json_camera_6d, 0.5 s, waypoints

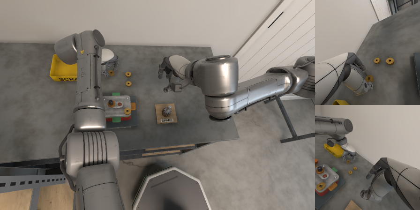R 21 -80 543, -32 40 86, -31 -90 31, 22, tips 14 24 134, 17 78 135, 7 47 80, -11 43 71. L -213 -151 711, -14 40 90, -64 66 -39, 10, tips 16 -32 134, 17 -68 135, 7 -49 67, -11 -47 60. Base. Camera 1506, 15 -40 -91
{"right": {"position": [0.021, -0.080, 0.543], "rotation": [-0.896, 0.169, -0.410, -0.309, -0.901, 0.305], "gripper": 0.022, "thumb": [0.014, 0.024, 0.134], "index": [0.017, 0.078, 0.135], "middle": [0.007, 0.047, 0.080], "ring": [-0.011, 0.043, 0.071]}, "left": {"position": [-0.213, -0.151, 0.711], "rotation": [0.757, 0.632, -0.164, -0.638, 0.662, -0.393], "gripper": 0.010, "thumb": [0.016, -0.032, 0.134], "index": [0.017, -0.068, 0.135], "middle": [0.007, -0.049, 0.067], "ring": [-0.011, -0.047, 0.060]}, "base": [0.000, 0.000, 0.000]}

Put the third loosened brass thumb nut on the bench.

{"right": {"position": [0.021, -0.079, 0.542], "rotation": [-0.897, 0.169, -0.409, -0.309, -0.901, 0.305], "gripper": 0.022, "thumb": [0.014, 0.024, 0.134], "index": [0.017, 0.078, 0.135], "middle": [0.007, 0.047, 0.080], "ring": [-0.011, 0.043, 0.071]}, "left": {"position": [-0.215, -0.146, 0.721], "rotation": [0.757, 0.635, -0.155, -0.638, 0.664, -0.390], "gripper": 0.000, "thumb": [0.017, -0.039, 0.132], "index": [0.018, -0.062, 0.133], "middle": [0.007, -0.048, 0.068], "ring": [-0.011, -0.046, 0.060]}, "base": [0.000, 0.000, 0.000]}
